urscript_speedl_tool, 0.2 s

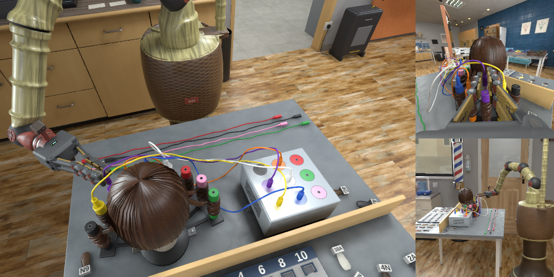R -271 485 337, 88 4 -48, -48 -1 -88, 12. Base. Camera 674, -2 74 68, 100 2 0

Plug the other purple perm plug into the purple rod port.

speedl(in_tool([-0.015, 0.002, -0.001, 0.00, 0.00, 0.00]), a=5)
rq_move(255)
set_base([0.000, 0.000, 0.00])
